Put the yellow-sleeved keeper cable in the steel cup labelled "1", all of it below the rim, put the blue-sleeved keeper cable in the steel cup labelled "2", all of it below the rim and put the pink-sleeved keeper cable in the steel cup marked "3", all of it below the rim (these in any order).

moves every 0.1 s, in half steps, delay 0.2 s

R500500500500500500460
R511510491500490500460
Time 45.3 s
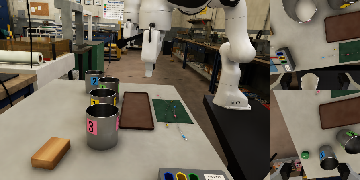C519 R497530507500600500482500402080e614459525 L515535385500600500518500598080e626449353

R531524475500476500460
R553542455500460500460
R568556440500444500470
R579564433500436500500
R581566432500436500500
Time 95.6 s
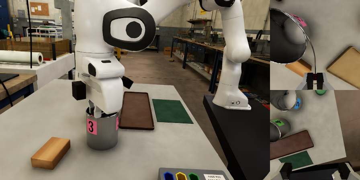C519 R493527511500600500534500594080e610462531 L479560360499600500553500415006e586457359

L484510559500566500500
L493514550500560500500
L498522544500554500500
L502528538500550502500
L505536529500544502500
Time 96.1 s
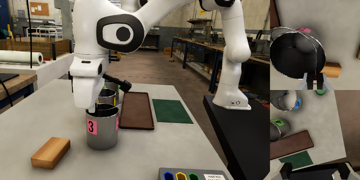C519 R492527511500600500534500594080e610462531 L474563374501600500493500400006e581460364

L506540521500538500500
L507538515502528500500
L505530511502518500510
L503518506500510500506
hold
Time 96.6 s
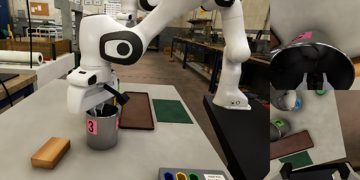C519 R492527511500600500534500594080e610462531 L476573382500600500455500411006e578463366

hold
hold
hold
hold
hold
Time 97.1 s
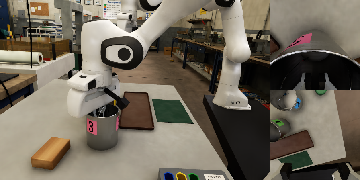C519 R492527511500600500534500594080e610462531 L476575382500600500451500413012e577464366

hold
hold
hold
L500500500500500500488
hold
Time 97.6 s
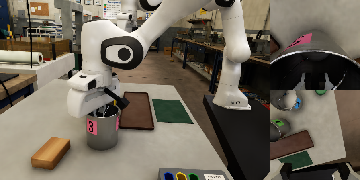C519 R492527511500600500534500594080e610462531 L476575382500600500451500413012e577463366

hold
hold
hold
hold
L500494500
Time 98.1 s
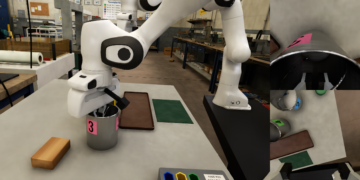C519 R492527511500600500534500594080e610462531 L476575382500600500451500413000e577463366

L500472500
L500448500
L502432500
L506428499500498500500
L517426492500490500500
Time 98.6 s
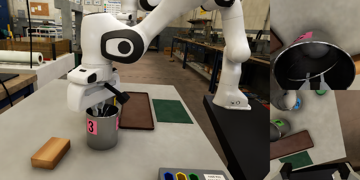C519 R492527511500600500534500594080e610462531 L476567383500600500451500413000e581460364

L528432485500484500500
L532454481500482498500
L528478485500484498500
L517494494
hold
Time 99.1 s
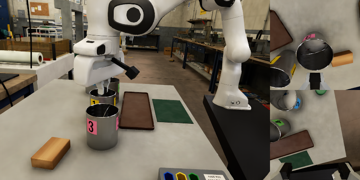C519 R493527511500600500534500594080e610462531 L481551380499600500460500408000e591455360

hold
hold
L497520508500484500500
L496542516500470500500
L500552518500468498500
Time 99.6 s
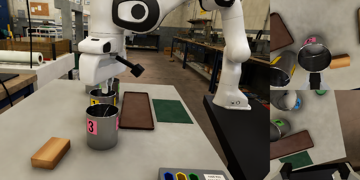C519 R492527511500600500534500594080e610462531 L484550379500600500463500407000e593454359

L505544513500474500500
L511536507500486502500
L516528500
L517520490500500500500
L516516483
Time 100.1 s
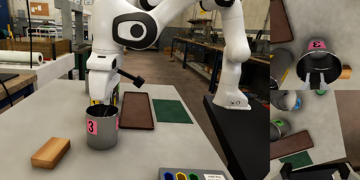C519 R492527511500600500534500594080e610462531 L485562382500600500487500401000e589456362

L512518485
L509520489
L502526496
L498528502
L493528505
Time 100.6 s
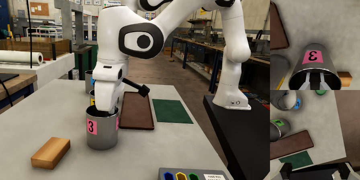C519 R492527511500600500534500594080e610462531 L488567379500600500487500401000e589456361

L491524505
L491522509
L493518509
L500502500
L509488491
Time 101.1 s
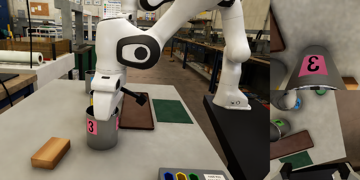C519 R492527511500600500534500594080e610462531 L486575381500600500487500401000e584459364

L509480491
L506478497
L498478500
L492476501
L486468501
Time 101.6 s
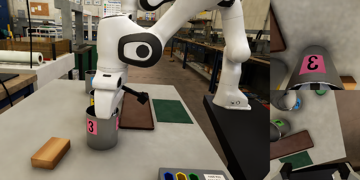C519 R492527511500600500534500594080e610462531 L488571379500600500487500401000e587457362

L486452501
L494432501
L504420500
L508428499
L506450499
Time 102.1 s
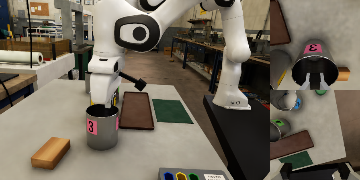C519 R492527511500600500534500594080e610462531 L485560380500600500487500401000e590456361

L502476498
hold
hold
hold
L524478496500500500540
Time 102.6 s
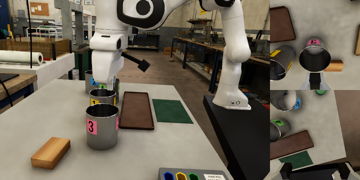C519 R492527511500600500534500594080e610462531 L486548379500600500487500401000e596453358

L551456491500500500540
L570434487500500502540
L576434487500500500540
L563444488500500498540e572492463
L545462492500500498540
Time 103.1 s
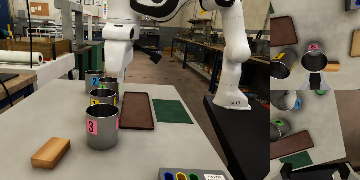C519 R492527511500600500534500594080e610462531 L498538377499600500487500401017e613450352

L520484496500500498534
L508494499
hold
hold
hold
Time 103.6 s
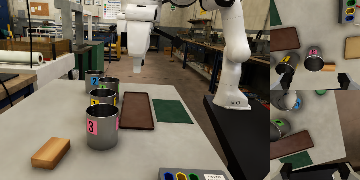C519 R492527511500600500534500594080e610462531 L506531376499600500487500401080e620449348

hold
hold
hold
hold
hold
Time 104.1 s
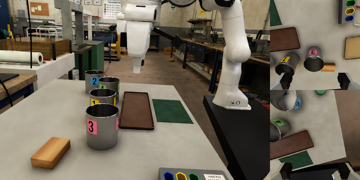C519 R492527511500600500534500594080e610462531 L506531376500600500487500401080e619449348

hold
hold
hold
